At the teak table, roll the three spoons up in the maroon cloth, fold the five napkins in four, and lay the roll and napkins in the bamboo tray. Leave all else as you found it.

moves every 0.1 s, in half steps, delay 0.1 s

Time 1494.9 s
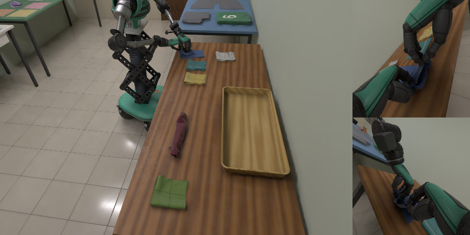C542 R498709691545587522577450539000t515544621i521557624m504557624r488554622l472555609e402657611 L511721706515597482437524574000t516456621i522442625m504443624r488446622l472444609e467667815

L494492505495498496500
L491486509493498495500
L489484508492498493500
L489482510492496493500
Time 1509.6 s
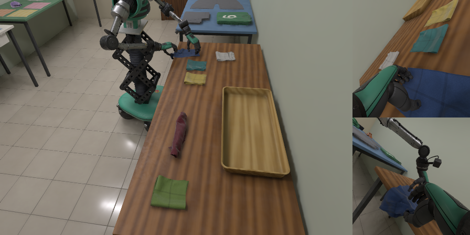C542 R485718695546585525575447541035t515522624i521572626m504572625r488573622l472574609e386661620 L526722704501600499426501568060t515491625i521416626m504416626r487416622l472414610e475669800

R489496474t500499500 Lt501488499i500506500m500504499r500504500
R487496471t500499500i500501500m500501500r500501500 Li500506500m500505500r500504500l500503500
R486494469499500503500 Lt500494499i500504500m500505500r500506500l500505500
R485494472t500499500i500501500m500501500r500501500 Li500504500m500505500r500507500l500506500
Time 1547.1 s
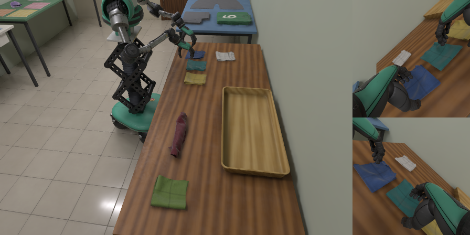C542 R511704650502600507599497510060t515510624i521584625m504584625r487585621l472587609e426663583 L517704699500600492408503539060t515490625i521415625m504416625r487415622l473413609e452665787

R501528515497506508500 L483530498506498508500
R498536514497506511500 L481534494506498508500
R500536513498506510500 L481536494506498508500
R498534510497504508500 L485532497504498507500
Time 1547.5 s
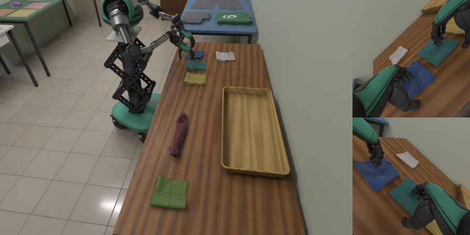C542 R511710653497600506600503507060t515510624i521584625m504584625r487585621l472587609e428666587 L514709699495600496408497538060t515490625i521415625m504416625r487415622l473413609e451667785

R499530507498504505500 L487528498503500505500
R500522504 L493524499
R499518503 L497520499
R500516500 L500516500
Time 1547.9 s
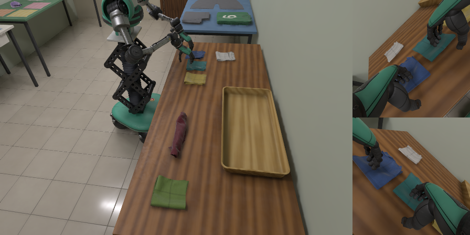C542 R510716654493600505600507504060t515510624i521584625m504584625r487585621l472587609e429668590 L511715699491600498408493537060t515490625i521415625m504416625r487415622l473413609e450669784

R499516498 L500514500
R500514500 L500514500
R500512500 L500514500
R500512500 L500512500
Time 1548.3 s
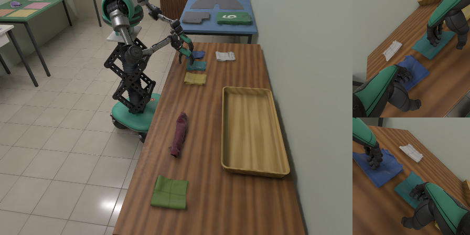C542 R510719654493600505600507504060t515510624i521584625m504584625r487585621l472587609e428669591 L511718699492600498408493537060t515490625i521415625m504416625r487415622l473413609e450669783

R500510500 L498510501
R500506500 L500506500
R500504500 L500504500
hold
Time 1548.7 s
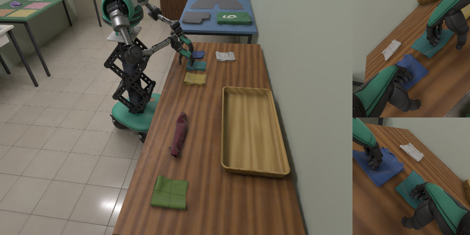C542 R510721654493600505600507504059t515510624i521584625m504584625r487585621l472587609e428670591 L511721699492600498408493538060t515490625i521415625m504416625r487415622l473413609e449670783

Lm500499500
Rm500501501
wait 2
Rm500502501
R497502499
R494502501 L496502502
R488504499 L492500502500498500500
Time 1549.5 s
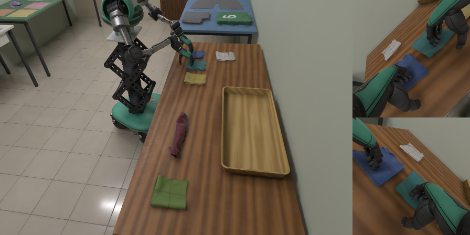C542 R510721654494600505600506504059t515510624i521584625m504584625r487585621l472587609e428670591 L511721699492600498408493537060t515490625i521415625m504416625r487415622l473413609e449670783

R481504499 L488500504
R472504499 L485500506500496500500
R468504499 L480502506500496500500
R463504499m499498500 L477502508501496502500
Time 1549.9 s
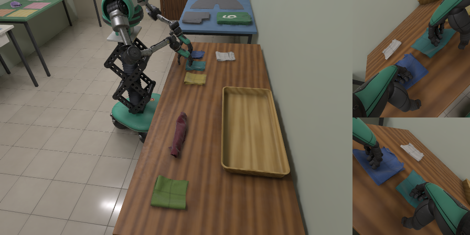C542 R507721654494600505600506504061t515510624i521584625m504586626r487585621l472587609e426669590 L509721699492600498407494536061t515490625i521415625m504415625r487415622l473413609e448670784

R462504500 L475500508501494502500m501500500
R459504499 L473500509
R457504500m500498500 L471500509500494500500m500501500
R456504498e479488482 L472500510500494500500
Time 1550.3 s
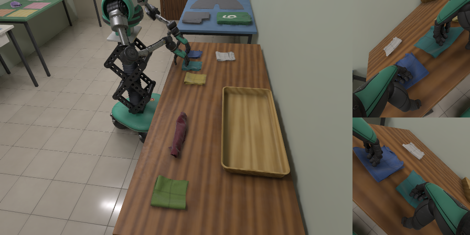C542 R500721654494600505600506504060t515510624i521584625m503586625r487585621l472587609e421669587 L504721701492600497406493533061t515490625i521415625m505415625r487415622l473413609e445670786

R457504500m501497500 L472500508
R461502498 L475502508501496502500
R463502499 L477502508501496502500
R468502499 L480500508500496500500
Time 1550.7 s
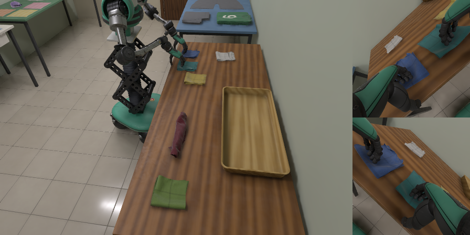C542 R492721654494600505600506504059t515510624i521584625m504584625r487585621l472587609e417667584 L499721703492600497405493530060t515490625i521415625m504415625r487415622l473413609e441669789

R473502500 L481500507m500501501
R479504499500500500500t500503500i500498500r500495500l500495500 L485502506499498498500t500499500i500501500m500501500r500504500l500504500
R484506499499500494500t500507500i500496500m500498500r500493500l500494500 L488504504499498494500t500492499i500505500m500502500r500505500l500506500
R484508499500500487500t500501500i500499500m500500501r500496500l500497500 L488506502498498488500t500497500i500504500m500504500r500503500l500503500e486496512
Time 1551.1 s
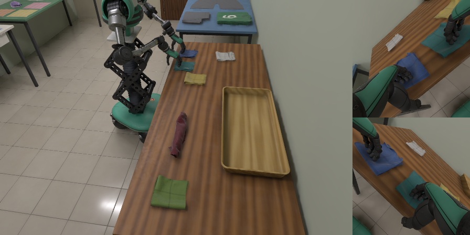C542 R487721654494600505600506504059t515510624i521584625m504584625r487584621l472586609e413666582 L495721704493600497404494528060t515490625i521415625m504415625r487416622l473414609e438669791

R484510499499502480500t500507500i500496500m500497500r500496500l500497500 L486508503498498479500t500494500i500504500m500503500r500504500l500503500
R484510499499502476500t500501500i500498500m500498500r500500501l500500501 L487510505496500475500t499500500m500502500r500501500l500501500
R485512501497502472500t500503500m500499500r500498500l500497500 L488510504495500473500t500497500i500502500r500503500l500503500
R488512502499500471500t500509499i500495500m500497500r500497500l500497500 L490510503494500471500t500491499i500505500m500503500r500504500l500504500
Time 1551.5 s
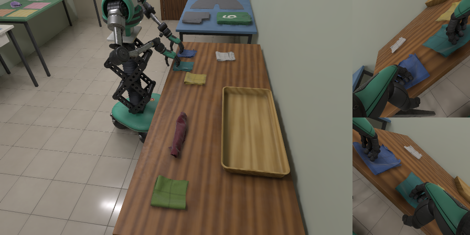C542 R485722653507600504600493503050t515516624i521580625m504583625r487579622l472581609e408666581 L493722705506600495404507527051t515485625i521420625m504418625r487421622l473419609e434668793

R489510501499500471500t499500500i500497500m500495500r500499500l500499500 L491510500495500469500t500499500i500502500m500504500r500501500l500501500
R491510500499500471500t500501500i500496500m500495500r500499500l500499500 L491510500494500467500t500495500i500504500m500502500r500503500l500503500
R492510502498500470500t500497500m500495500 L491508500494500467500t500503500i500501500m500502500r500500499l500500501
R492508502498500474500t500501500i500497500m500495500r500497500l500497500 L493508499494500471500t500499500i500503500m500505500r500502500l500502500
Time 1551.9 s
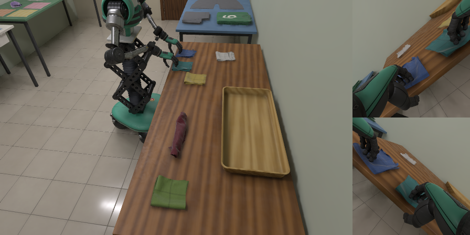C542 R484724654527596503596473503044t515519624i521577625m504580625r487577622l472579609e400666582 L492724705526596491407528526044t515481624i521423625m504421625r487423622l473422609e426668795

R492506502499500480500m500495500 L495506498495500478500t500501500
R495504503500500487500t500505500i500498500m500499500r500495500l500496500 L497504499497500486500t500496500i500502500m499500500r500504500l500504500
Rt501512498i500494499m500498499r500496500l500496500 Lt501490498i500505499m500500499r500504500l500504500
Rt500501500i500499500m500499500r500498500l500498500 Lt500501500i500501500m500502500r500500499l500499500
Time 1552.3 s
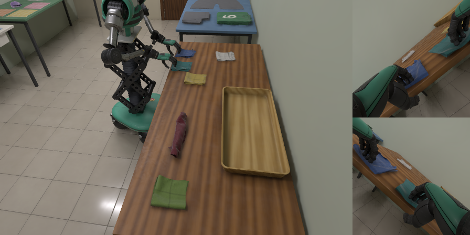C542 R483725654541591502591459504040t515520624i521574625m504576625r487574622l472576609e396667583 L492725705541590488413543525041t515480624i521426625m504424625r487425622l472424609e421669794

R500502500t500497500i500501500m500497500r500502500l500502500 Lt500503500i500499500r500498500
Rm500498501 Ll500497500
Lm500501500
hold
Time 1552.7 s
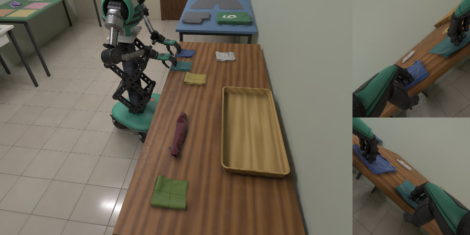C542 R483725654542591502591458504038t515521624i521574625m504575625r487573622l472576609e396667584 L492725705542590488413544525039t515480624i521426625m504425625r487426621l472423609e421669794

hold
R497504499501500493500t500502500i500497500m500496499r500497500l500497500 L498500501498498492500r500504500l500504500
R496504500500500487500t500505500i500498500m500498500r500495500l500495500 L496502500494498485500t500495500i500503500m500502500r500505500l500506500
R494504501501500484500t500501500m500497499r500498500l500499500e491502505 L493502499495500482500t500498500i500502500m500502500r500502500l500501500
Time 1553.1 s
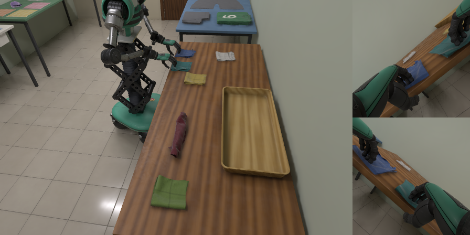C542 R483725654545589502589455504037t515521624i521573625m504574625r487573622l472575609e395667584 L492725705545588488415547524040t515480624i521426625m504426625r487427622l472425609e420669794

R495502503502500483500t500504500i500495500m500499500r500495500l500495500 L493500499495502482500t500496500i500505500m500505500r500505500l500504500
R495502503501500481500t500503500r500495500l500495500 L494500501495500482500t500497500i500505500m500505500r500505500l500505500
R495500503501500481500m500501500 L494502501494500480500i500505500m500505500l500505500
R494500501501500484500t500503500i500495500r500496500l501495500 L494502501495500482500t500497500i500505500m500505500r500504500l500505500
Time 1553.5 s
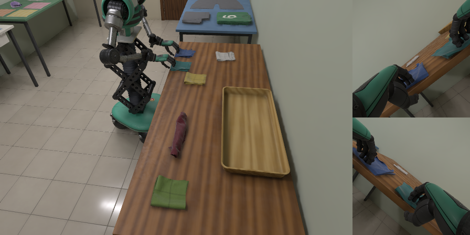C542 R483725654556583502583444503031t515525624i521569625m504573625r487567622l472569609e393668585 L491724705556582485421558522030t515476624i521431625m504431625r487433622l472431609e417670793

R492500502500500487500t500503500i500495500r500495500l501495500 L493500499495500487500t500497500i500505500m500505500r500505500l500505500
R492500502500500487500t500503500i500495500 L493500499496500488500t500496500i500505500m500505500
R492500502501500488500t500503500i500495500r500495500l500496500 L493500499495500487500t500496500i500505500m500505500r500504500l500504500
R494500501501500488500t500503500i500495500r500497500 L494500501496500488500t500496500i500505500m500505500
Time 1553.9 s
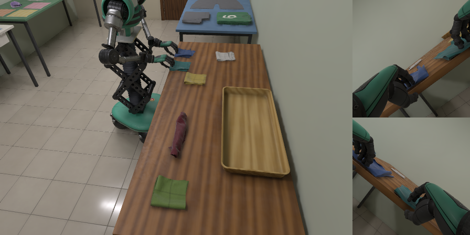C542 R481725655564577503577436503025t515528624i521564626m504574625r487562622l473564609e391669586 L490724705564575482428566520021t515472624i521437625m504437625r487438622l472436609e416670793

R495500503501500488500t500503500i500495500 L496498500497500490500t499496500r500502500
R496500502t500503500 L496498500499500494500t499496500
Rt499503500 L497500499t500498500i500502500r500503500l500503500
Rt500501500i500496499r500501500l500501500 Lt501492498i500506498m500503499r500507500l500507500
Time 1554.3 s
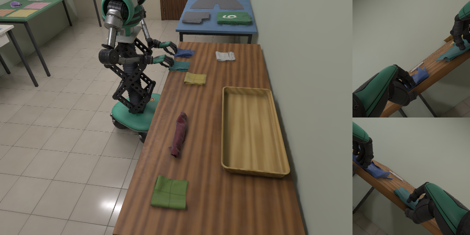C542 R481724655568573503573432503020t516532624i521561626m504574625r487559622l473562609e391669587 L489724705568571481432571519012t515467624i521441625m504441625r487440622l472438609e415671792

Rt500507498i500493498m500497500 Lt500499500i500501500m500501500r500501500l501502500
Rt500501500i500498499m500498500r500500499l500500499 Li500499500m500499500r500498500l501498500
Rt500501500m500493500r500499500l500499500 Li500497500
Rm500489500 Li500497500m500499500
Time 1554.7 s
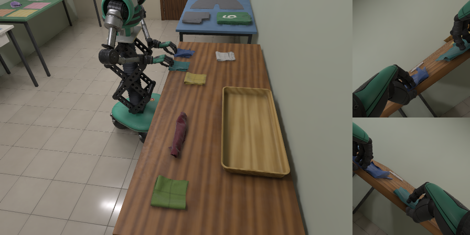C542 R481724655568573503573432503015t515535623i521559626m504572625r487560621l473562609e391669587 L489724704568571481432571519009t515465624i521442625m504441625r487442622l473440609e415671792

Rt500500501m500488500 Li500499500r500499500
Rt500505499i499495499m500501500l500499500
Rt501515496i499489497m500502499r500498500l500498500
Rt500501500i500498500m500499500
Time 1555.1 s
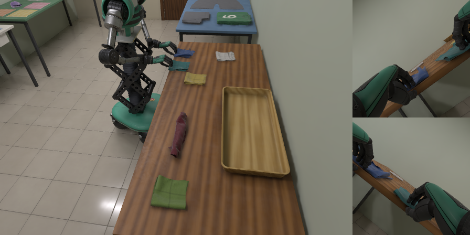C542 R481724655568573503573432503010t515537624i521559626m504564625r487559622l472561609e391669587 L489724704568571481432571519011t515466624i521440625m504440625r487440622l473439610e415671792

Rt501505498i500495498m500493499r500496500l500496500
Rt501509496i500492497m500492499
Rt501510496r500497500
Rt501507498i499493498
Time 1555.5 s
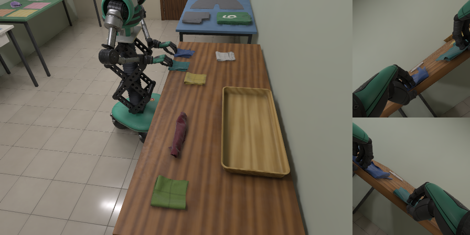C542 R481724655568573503573432503002t516542622i521559625m504559625r487556622l472557609e391669587 L489724704568571481432571519011t515466624i521441625m504440625r487440622l473439610e415671792

R499502498500500500500t500503499i499494498m500499499
Ri499495498 Lt500503500i500497500m500497500r500497500l500497500
Rt500498500i500497499m500501500r500501499l500502500 L503498501501500502500
R502500499t500492502i500503500m500503501r500506499l500507500 L505496502t500505500i500495500m500495500r500495500l500494500
R504498498t500490502i500504500m500504501r500507499 L510494502501500506500
R505494497499500498500t500489502i500506500m500506501r500508500l500507500 L510494502502500508500t500505500i500496500m500496500r500495500l500495500
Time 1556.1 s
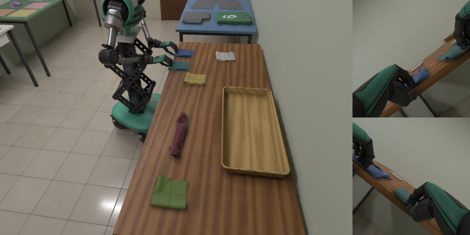C542 R481724655568573503573432503008t515537623i521560625m504560625r487559621l472561609e391669587 L489724705567572481431570520018t515470624i521437625m504437625r487436622l473434610e415671792

R508492498l500505500 L512492501503500510500i500496500m500496500r500496500
R506494499i500504500m500503500r500504500l500505500 L510492502503500510500t500504500i500496500m500496500r500495500l500496500
R506496499t500497500i500503500m500502500r500503500l500504500 L510494502503500510500t500504500i500496500m500496500r500496500l500496500
R504498498501500502500m500502500 L505498502503500510500
